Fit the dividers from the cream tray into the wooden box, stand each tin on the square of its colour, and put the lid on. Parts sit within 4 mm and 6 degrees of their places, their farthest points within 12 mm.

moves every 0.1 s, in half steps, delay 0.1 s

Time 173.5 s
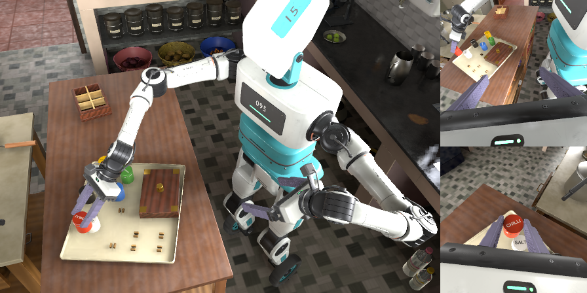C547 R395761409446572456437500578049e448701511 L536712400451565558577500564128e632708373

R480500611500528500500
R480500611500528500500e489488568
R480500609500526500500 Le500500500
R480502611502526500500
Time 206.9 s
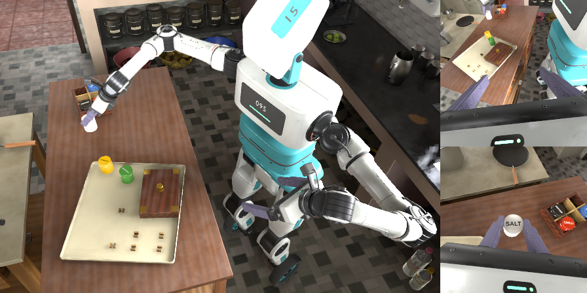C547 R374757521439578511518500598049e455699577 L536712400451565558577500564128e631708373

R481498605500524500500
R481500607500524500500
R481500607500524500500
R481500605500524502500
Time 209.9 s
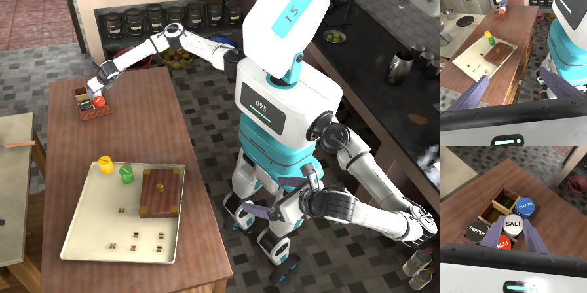C547 R363779585451578540563500578049e462703586 L536712400451565558577500564128e632708373

hold
hold
hold
hold
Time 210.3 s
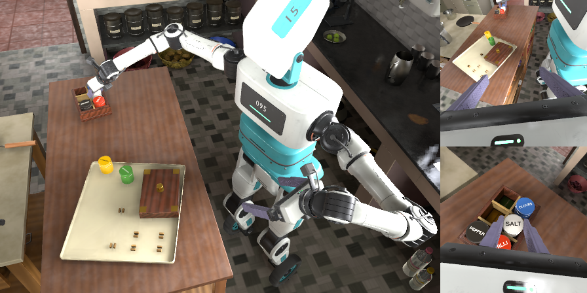C547 R363779585452578539563500578065e462703586 L536712400451565558577500564128e632708373

hold
R502486498
R502462498
R509452475500494500500
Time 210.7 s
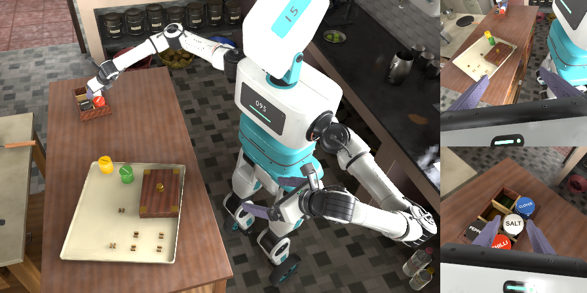C547 R363778585452578539563499578066e462703586 L536712400451565558577500564128e632708373

R521458438500482500500
R530472407500474500500
R534488396500470500500
R535498392500466498500
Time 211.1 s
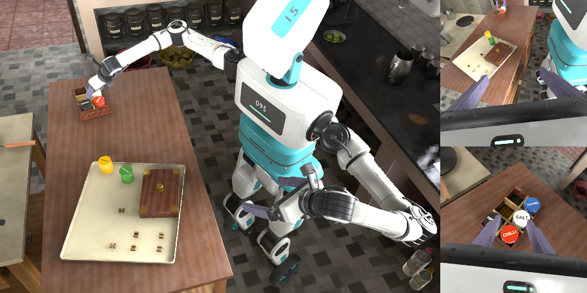C547 R367769573447578533553500585066e465701590 L536712400451565558577500564128e631708373

R537502393500466498500
R537502393500466498500
R537502391498466498500
R537500391498466498500
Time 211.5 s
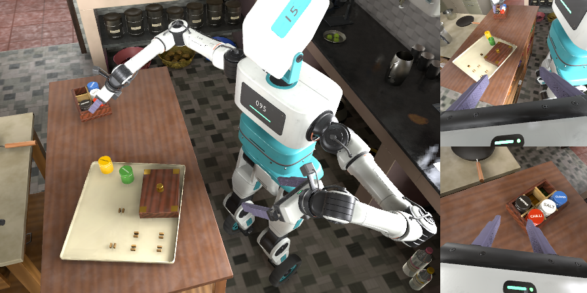C547 R375769549441579519529499596066e465701590 L536712400451565558577500564128e631708373

R537500391500466498500
R537502391500466498500e479496478
R539502391500466498500e478494474 Le498502498
R539500391500466498500
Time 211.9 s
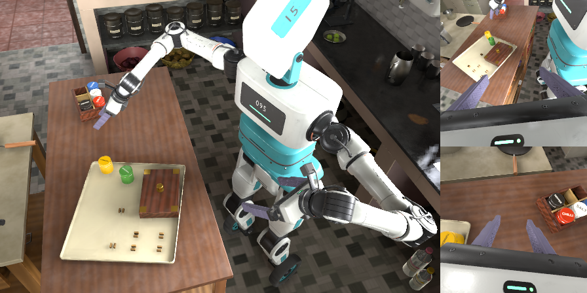C547 R383769525439579503504499600066e462701586 L536712400451565558577500564128e632708373

R539500393500466498500
R539502393500466498500
R539506393500466498500
R531510405500472498500
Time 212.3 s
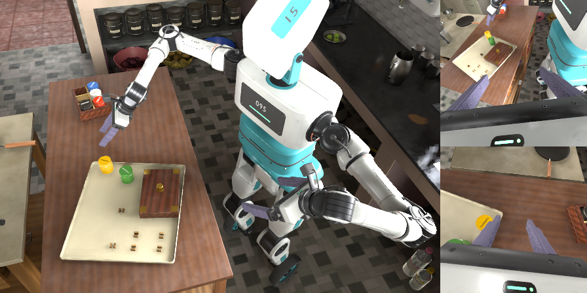C547 R392769500441580487478499597066e456701579 L536712400451565558577500564128e631709373

R521516430498484498500e479500462
R511514458498494498500
R504506483
hold
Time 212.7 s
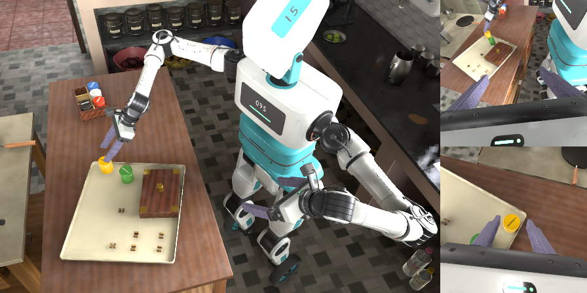C547 R397772484444580479464500593066e451702570 L536712400451565558577500564128e632708373

R498500502
hold
hold
R491522498
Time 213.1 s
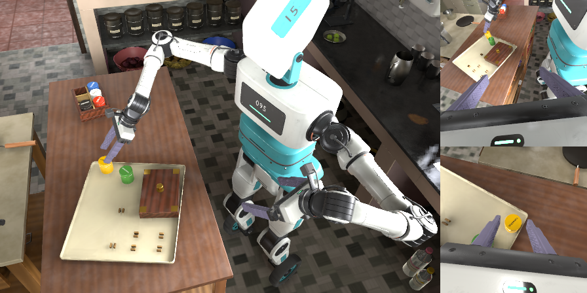C547 R397772484445580479464500593066e451702570 L536712400451565558577500564128e632708373

R485542495
R485544495
R489534496
R493518497
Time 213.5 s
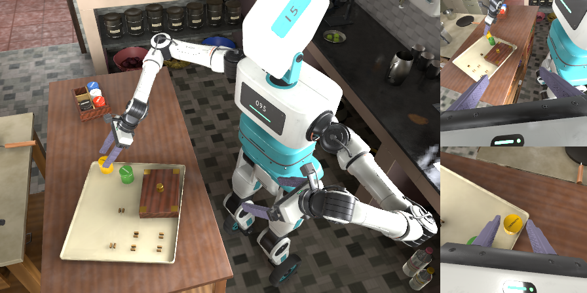C547 R395779483445581479464500593066e450704567 L536712400451565558577500564128e632708373

hold
R500500500
hold
R500500500500500500479
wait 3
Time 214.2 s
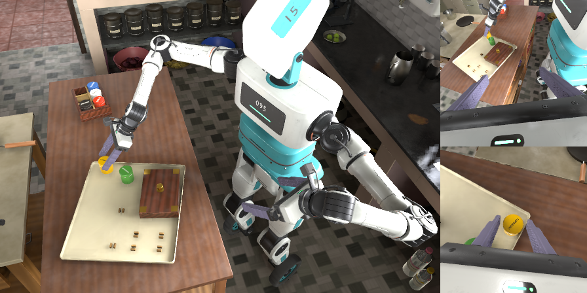C547 R394781483445580479464500593066e450705567 L536712400451565558577500564128e632708373

hold
hold
R500496500
R500478500500500500494
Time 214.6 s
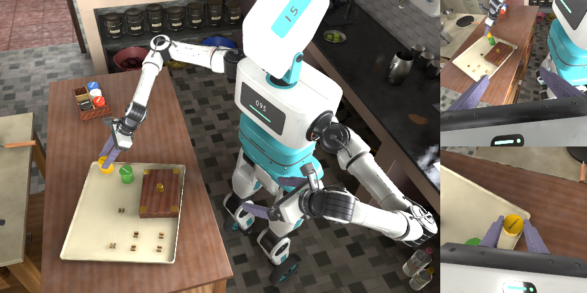C547 R394781483445581479464500593049e450705567 L536712400451565558577500564128e632708373

R498452500
R496424509500506500500
R491408523500512500500e506468515
R476414549500516500500 Le498504498
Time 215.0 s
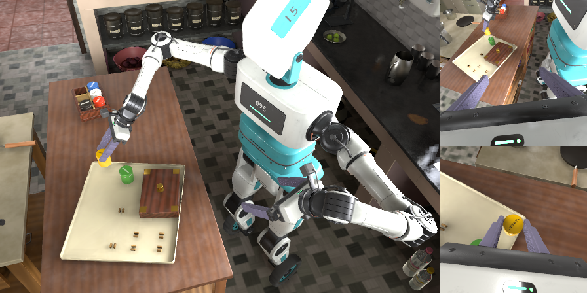C547 R393769484444581480467500595049e451703568 L536712400451565558577500564128e632708373

R466434574500520500500e518484535
R457462592500520502500e523490540
R452482597500520502500
R451498601500520500500
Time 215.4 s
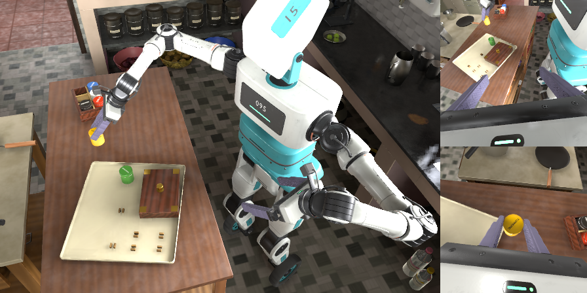C547 R384757504441580490483500599049e456698578 L536712400451565558577500564128e632708373

R451500601500520500500
R452500603500522502500
R452498603500522502500
R451498601500520502500
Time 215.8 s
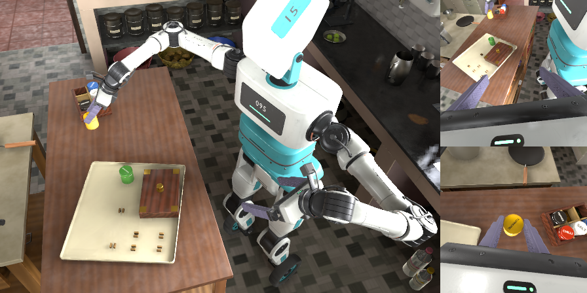C547 R373757527441580499499500600049e461699585 L536712400451565558577500564128e632708373

R451498601500520500500
R454498603502522500500
R454498603502522502500
R453498601500520502500
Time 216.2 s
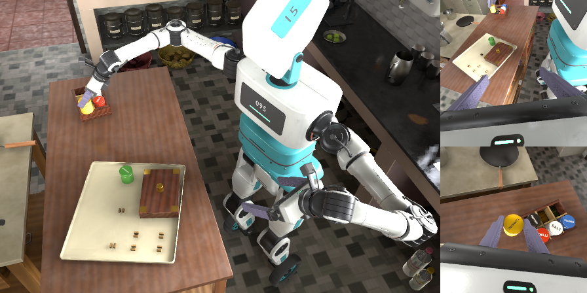C547 R362757550441581509515500599049e463700587 L536712400451565558577500564128e632708373

R453500601500520500500
R455504601500520500500
R458510594500518502500e486496485 Le502500500
R468520573502512502500
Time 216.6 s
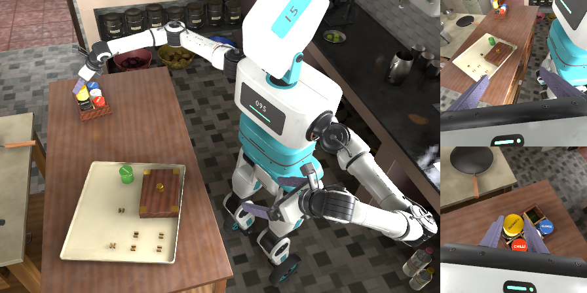C547 R352759572444581517530500595049e461700585 L536712400451565558577500564128e632708373

R477524544502506502500
R490518519
hold
R502498498
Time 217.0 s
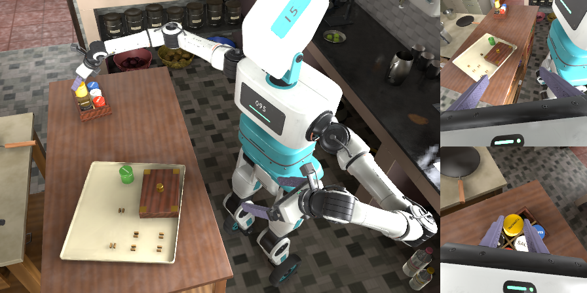C547 R349763579444580520532499595049e460700584 L536712400451565558577500564128e632708373

hold
R500500500
hold
R502502500
R502510498
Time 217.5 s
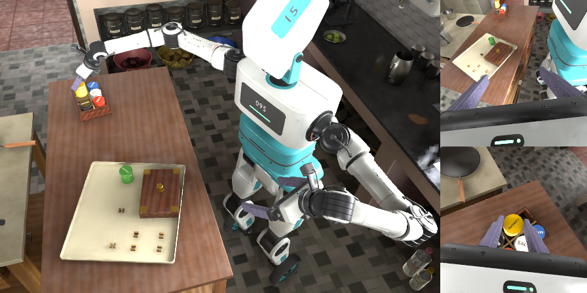C547 R349763578444580520532499595049e460700584 L536712400451565558577500564128e632708373

R502520500
R500530500
R500534500
R500534500
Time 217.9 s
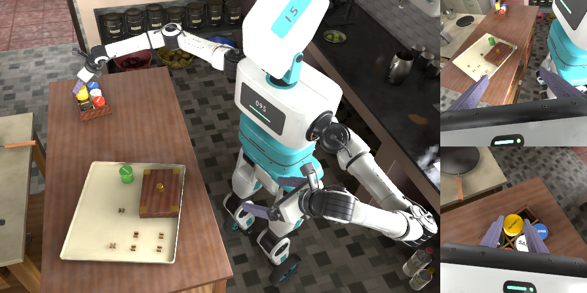C547 R349768578444581520532499595049e459701583 L536712400451565558577500564128e632708373

R502534500
R502536500
R500534500
R500524500
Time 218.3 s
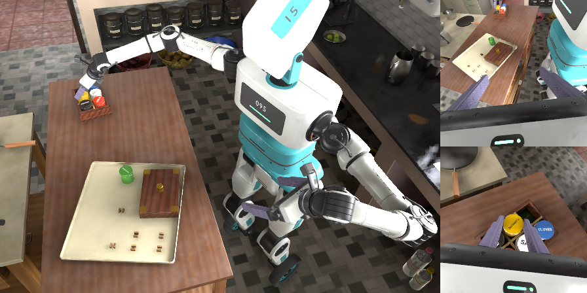C547 R349777578444580520532499595049e458704581 L536712400451565558577500564128e632708373

R500510500
R502504500
hold
hold
R502504500500500500517
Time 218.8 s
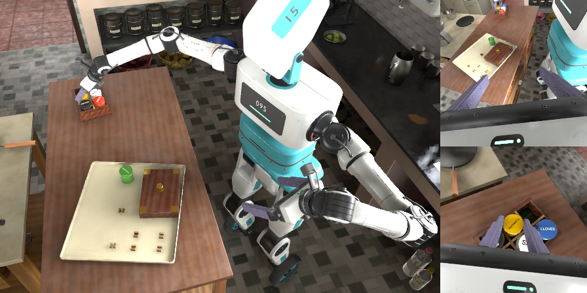C547 R349778578443580520532500595049e458704581 L536712400451565558577500564128e632708373

hold
hold
hold
hold
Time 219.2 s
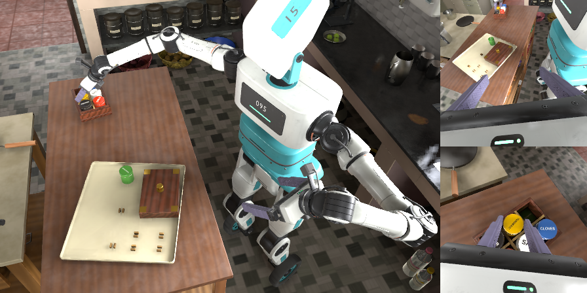C547 R350779578443580520532500595064e458704581 L536712400451565558577500564128e632708373

hold
R500486500
R500464500
R514454480500496500500
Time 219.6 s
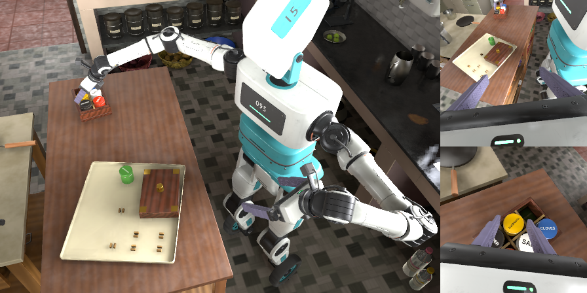C547 R349777578443580519532500595066e459703582 L536712400451565558577500564128e632708373

R537458446500490500500
R552472422500484502500
R558488413500478502500
R559498408500476500500
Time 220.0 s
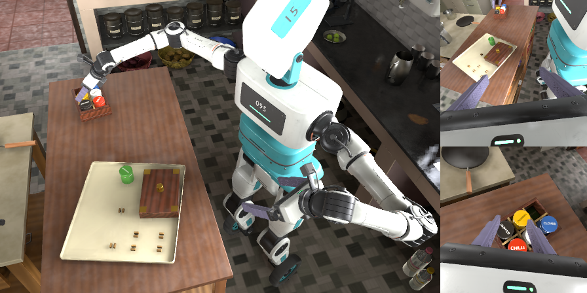C547 R358769565441579514523500597066e465701590 L536712400451565558577500564128e632708373

R561502408500478500500
R561502408500478502500
R561502408500476502500
R561502410498476500500
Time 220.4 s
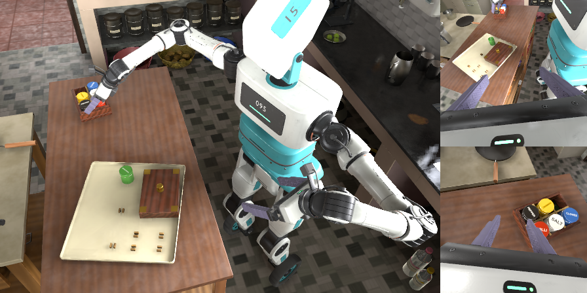C547 R371769545438578504506499600066e468701592 L536712400451565558577500564128e632708373

R561502408498478500500
R561500408500478502500
R561500406500476502500
R561502408498476500500
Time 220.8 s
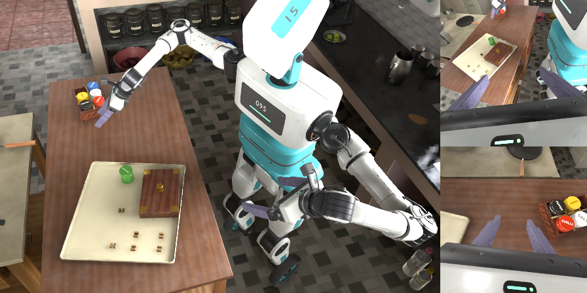C547 R385769525437577493488499599066e467702591 L536712400451565558577500564128e632708373

R561500408498476500500e482498484
R563500410498478502500e478496476 Le498504498
R561500410498478502500e473498471
R561500408498476500500
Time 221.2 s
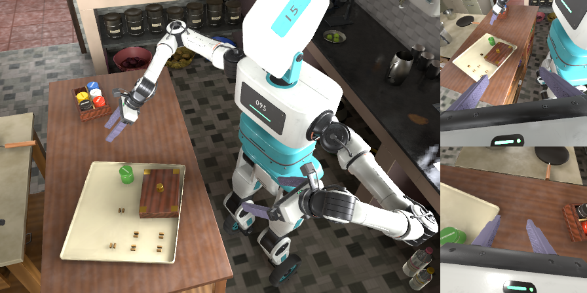C547 R399769504438576481471500596066e462702586 L536712400451565558577500564128e631709373

R563500408498476500500
R563502410498478502500
R561506410498478502500
R552510420500482500500e468502448
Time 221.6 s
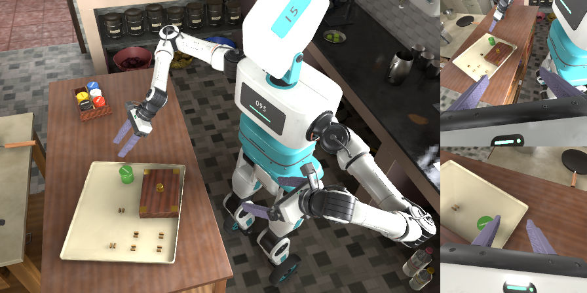C547 R413769484441575470455500589066e455703576 L536712400451565558577500564128e631709373

R536516441500490500500e473504447
R518514463e482504465
R509508486
R502500498
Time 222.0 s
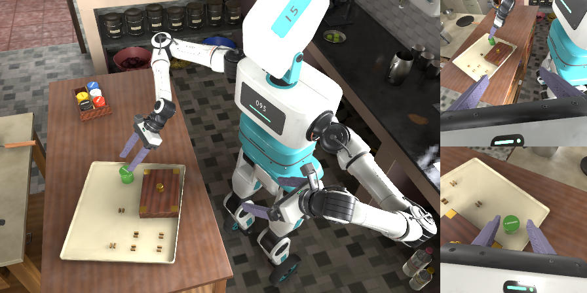C547 R420772472443575466449500586066e450704568 L536712400451565558577500564128e631709373

hold
hold
R493522495500498500500
R486542493
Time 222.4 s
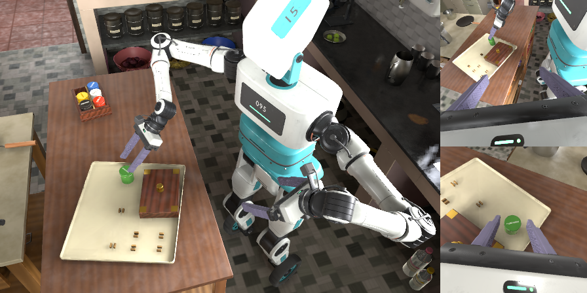C547 R420772472443575466449500586066e450704568 L536712400451565558577500564128e631709373

R484544493
R488536492
R495520495
hold
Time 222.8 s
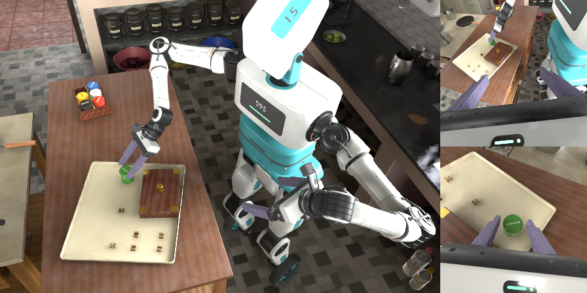C547 R417781471443575466448500586066e449707565 L536712400451565558577500564128e631709373

hold
R500500500500500498478
R500500500
hold
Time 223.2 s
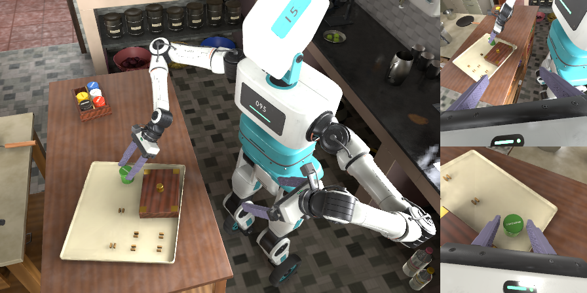C547 R417781471444575466448500586066e450707565 L536712400451565558577500564128e631709373

hold
hold
hold
R500496500
R500478500500500502495
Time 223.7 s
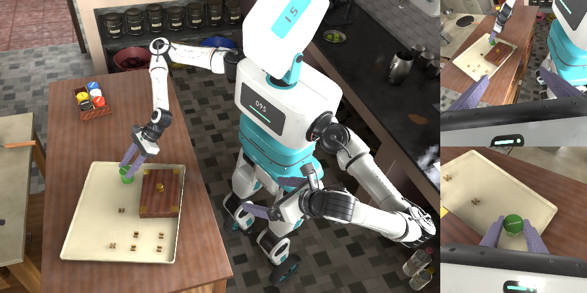C547 R417781471444575466448500586049e450707565 L536712400451565558577500564128e631709373

R498454502
R494426510500506500500
R486408522500512500500e506466517
R473416543500516500500e512468534
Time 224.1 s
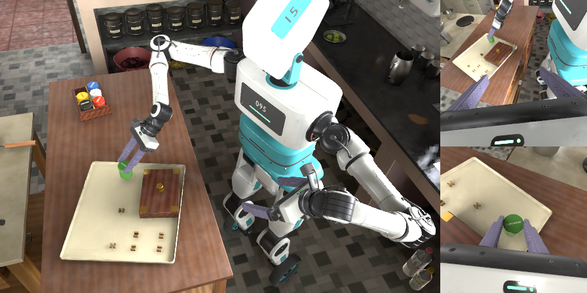C547 R416771472442575467450500587049e450704567 L536712400451565558577500564128e631709373

R458436567500518500500e525480548
R447464584500518500500e534490558
R441486592500520500500
R441496593500520500500
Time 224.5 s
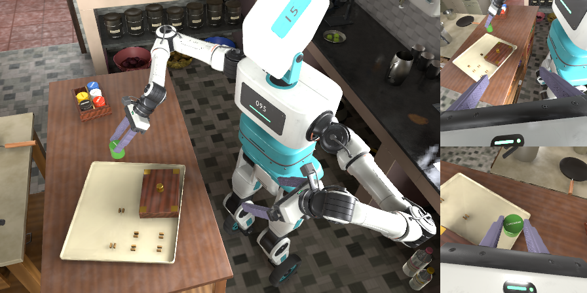C547 R406757488439575475463500593049e457699580 L536712400451565558577500564128e631709373

R442500595500520500500
R440500596500520500500
R440500596500520502500
R442500595500520502500
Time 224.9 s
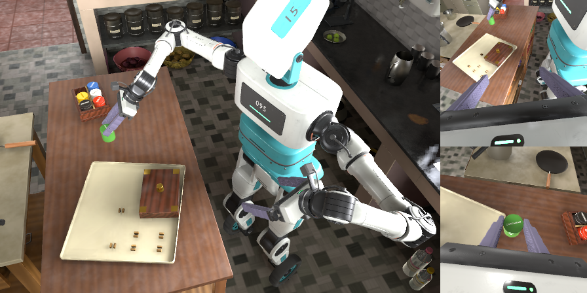C547 R393757509436575485478501597049e465700590 L536712400451565558577500564128e631709373

R442500597500518502500
R442500595500518500500
R442500595502520500500
R442500595502520500500
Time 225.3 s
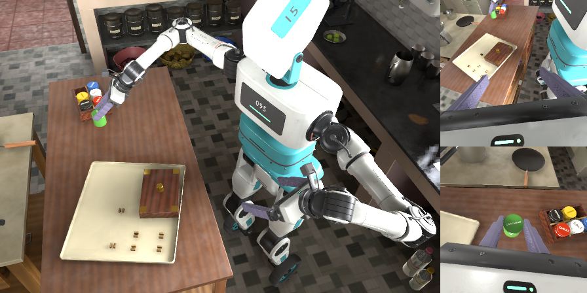C547 R381757528434575493490501599049e469700594 L536712400451565558577500564128e631709373

R441498593500520502500
R442498595500520502500
R444500595500520502500
R444500595500520500500
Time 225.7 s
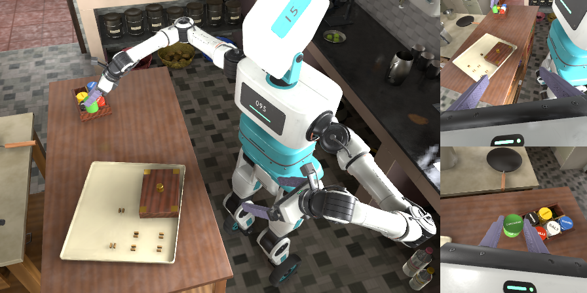C547 R367757552434575505507500600049e470700595 L536712400451565558577500564128e631709373

R444498595500518500500
R444500595500518502500
R442502595500520502500
R443506593502520502500e468496468 Le500500498
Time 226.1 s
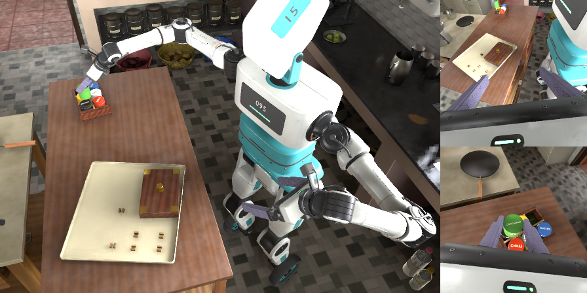C547 R354757573435575514522501598049e466701591 L536712400451565558577500564128e631709373

R446512586502518502500
R457518565500512502500
R474528541
R488518519
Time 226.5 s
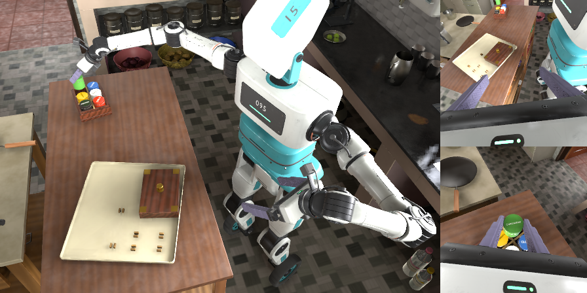C547 R344761590437575521532501595049e460701584 L536712400451565558577500564128e631709373

hold
hold
hold
hold
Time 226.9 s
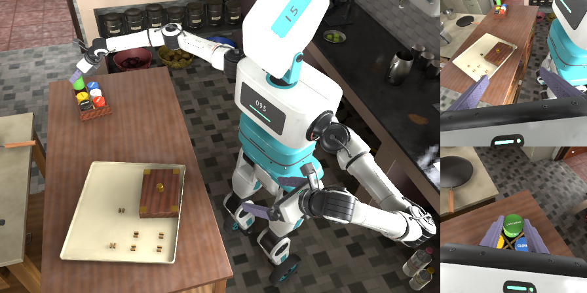C547 R343763592437575521532500595049e460701583 L536712400451565558577500564128e631709373

hold
R500508500
R502516498502500500500
R502526498
R500532500
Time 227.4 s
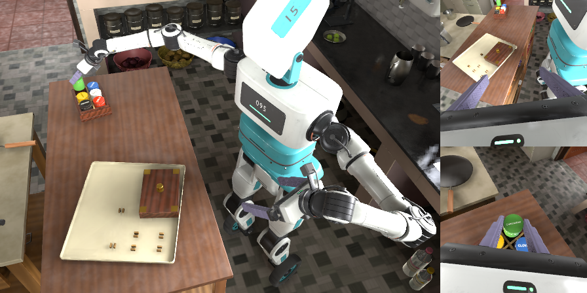C547 R343765591437575522532500595049e459702583 L536712400451565558577500564128e631709373

R500534502
R502534500
R500536500
R500538500
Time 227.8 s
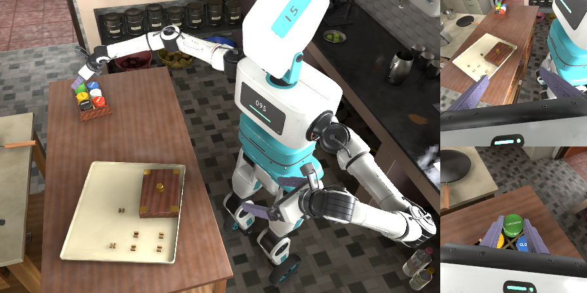C547 R343773591437575522532499595049e458704581 L536712400451565558577500564128e631709373

R500530500
R500518500
hold
hold
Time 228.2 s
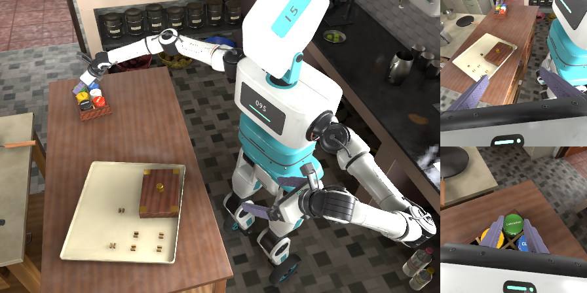C547 R343778592437574522532500595049e457706580 L536712400451565558577500564128e631709373

hold
R500504500500500500514
hold
hold
hold
